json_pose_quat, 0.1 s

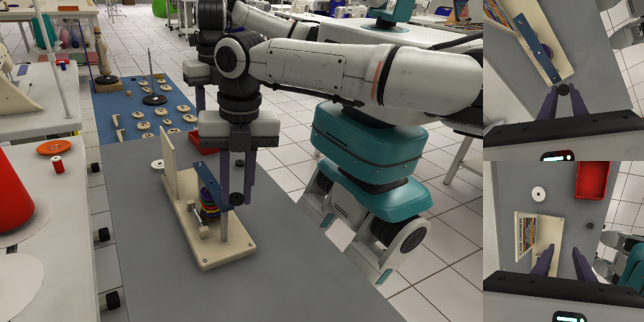R 417 -153 188, 0 1 -100, -100 1 0, 47. L 474 105 169, 0 1 -100, -93 36 0, 28. Base. Camera 673 502 532, -39 -75 -54, -90 44 4
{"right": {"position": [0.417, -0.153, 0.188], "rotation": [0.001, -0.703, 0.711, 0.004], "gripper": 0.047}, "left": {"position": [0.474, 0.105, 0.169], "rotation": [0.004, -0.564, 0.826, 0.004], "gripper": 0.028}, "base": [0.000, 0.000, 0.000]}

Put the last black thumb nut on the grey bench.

{"right": {"position": [0.439, -0.105, 0.188], "rotation": [0.005, -0.703, 0.711, 0.000]}, "left": {"position": [0.466, 0.134, 0.150], "rotation": [0.004, -0.416, 0.909, 0.004], "gripper": 0.000}}
